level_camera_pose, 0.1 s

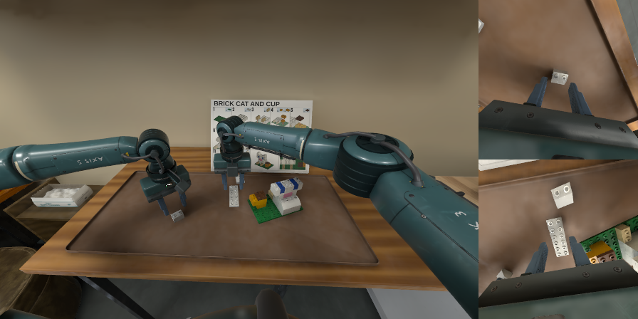R -20 387 401, 1 100 0, 100 -1 5, 43. L -192 387 312, -1 100 0, -80 -1 -61, 42. Base. Camera 440, 0 57 82, 100 0 0
R495597350501600500600499505043 L452597328499600500420499439042 B500500500

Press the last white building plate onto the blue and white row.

hold
